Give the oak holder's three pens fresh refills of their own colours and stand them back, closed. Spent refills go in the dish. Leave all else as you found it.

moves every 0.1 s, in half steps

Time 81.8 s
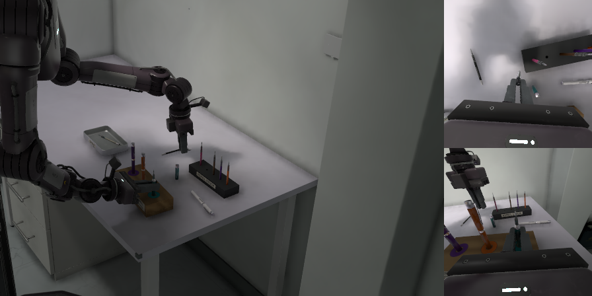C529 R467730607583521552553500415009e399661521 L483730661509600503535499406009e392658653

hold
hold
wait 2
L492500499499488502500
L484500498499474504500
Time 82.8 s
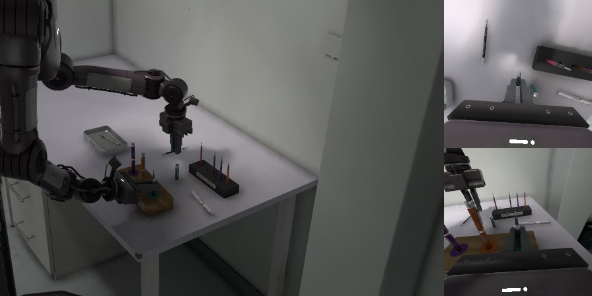C529 R467730607583521552553500415009e399661521 L477732661502600502575500434009e389660646

L461508496505412508500
L463512497510414508500
L467518498511416504500
L471524498511416500500
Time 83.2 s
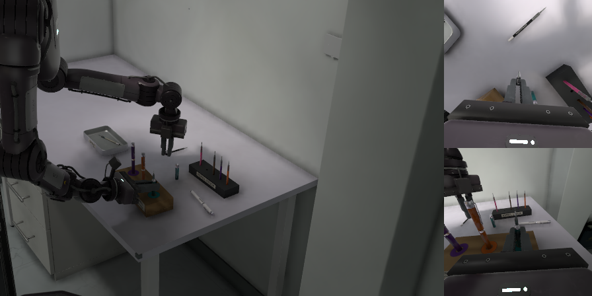C529 R467730607583521552553500415009e399661521 L469735660494600506600506494009e384661644

L477532498508422495500
L485534499507430492500
L492526499505448491500
L494518498505468493500
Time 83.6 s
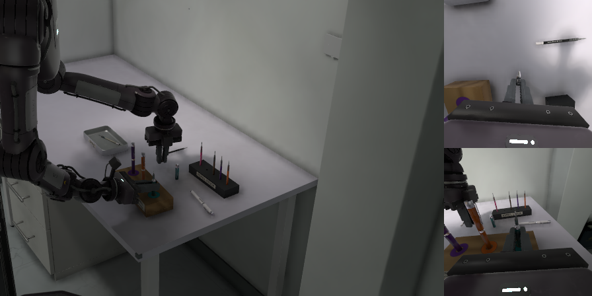C529 R467730607583521552553500415009e399661521 L466741660495599508589501545009e383661642

L498510499503484497500
L498502499
hold
hold
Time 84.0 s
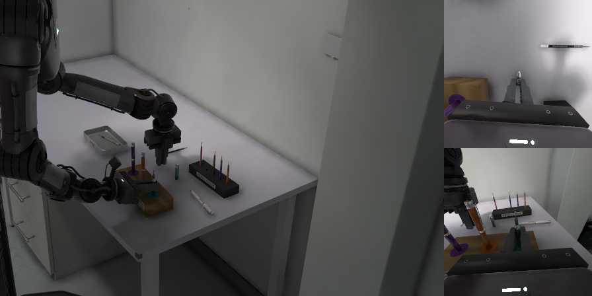C529 R467730607583521552553500415009e399661521 L465743660495599509586499551009e383661641

L498502499
L498504499
L500508500e503500503
L500512500e505500504
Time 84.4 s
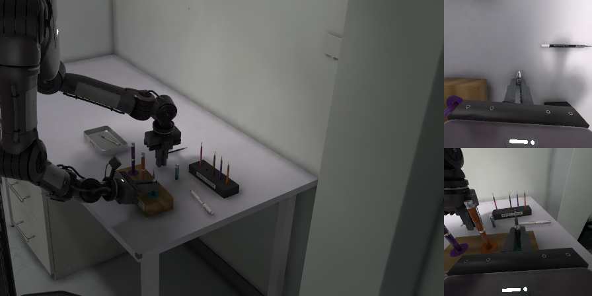C529 R467730607583521552553500415009e399661521 L465744660495599510586499551009e383661641

L498514499e506498500
L498514499e507498498
L500510500e507500498
L498506499500500500512e504500500
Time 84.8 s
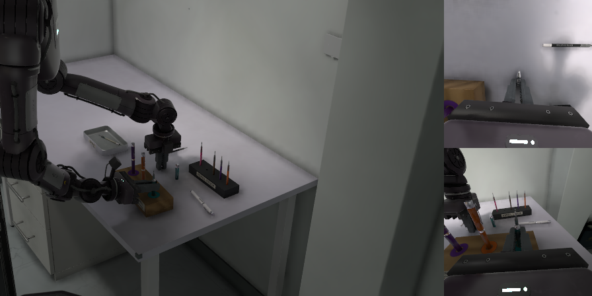C529 R467730607583521552553500415009e399661521 L465747660495599509586499551009e385661641

L499502497
L498500499
hold
hold
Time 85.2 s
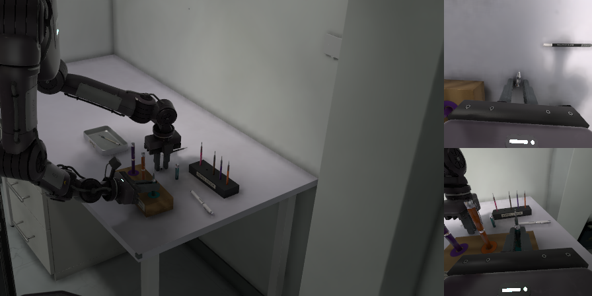C529 R467730607583521552553500415009e399661521 L465748660495599509586499551021e385661641

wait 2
L498492499
L498484499
L498474499
L498468499
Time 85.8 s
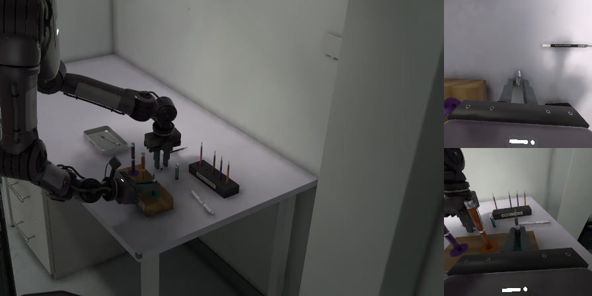C529 R467730607583521552553500415009e399661521 L465745660495599509586499551021e383661642

L498472499
L498480499
hold
L498496499
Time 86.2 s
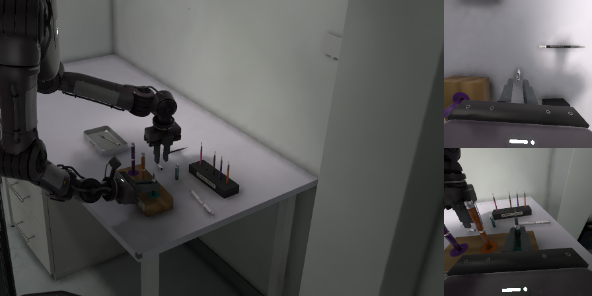C529 R467730607583521552553500415009e399661522 L465740660495599509586499551021e382661642

hold
hold
L500498500499514497504
L501496503499530497500
L502494507499552497500
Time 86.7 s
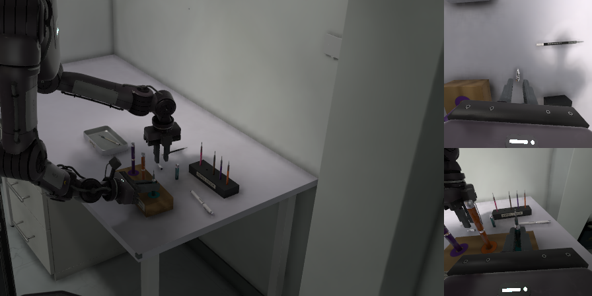C529 R467730607583521552553500415009e399661521 L465740660497600509591499541025e381661642

L505492510500574496500
L507490511498586493500
L508488512498592493500
L508488512501594492500e489496524
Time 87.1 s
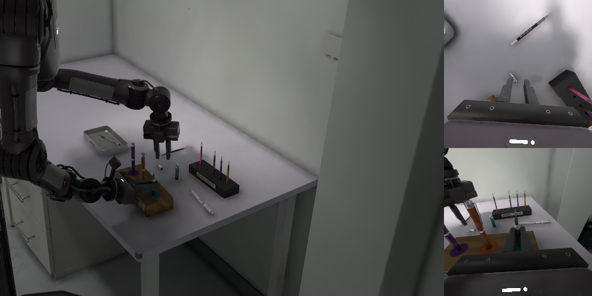C529 R467730607583521552553500415009e399661522 L467738663507600507598495480025e377661645

L507488509502594490500e489496530
L505490508501592485500e486496531
L505490508503592482500
L504490506506592479500
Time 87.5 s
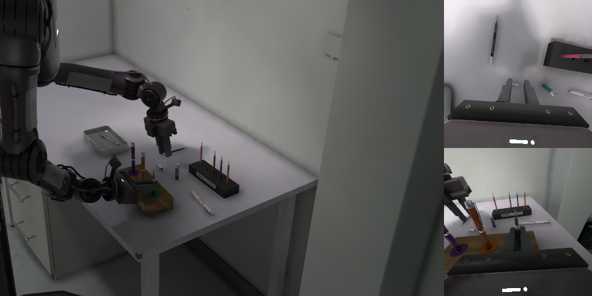C529 R467730607583521552553500415009e399661521 L469736665520598500560488421025e374659653

L503490503509590476500
L497492501512588473500
L495494502512588473500
L491496501511588472500
